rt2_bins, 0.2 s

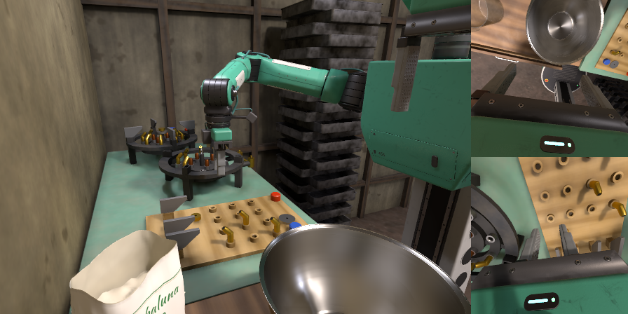R 587 -227 146, 0 -1 -100, 13 99 -1, 34. L 507 277 377, 0 0 -100, 0 -100 0, 110. Base. Camera 828 445 420, -38 -87 -32, -92 40 0

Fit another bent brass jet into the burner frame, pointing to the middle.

0 119 165 118 128 128 134 177 128 128 128 128 128 128 0 128 128 128
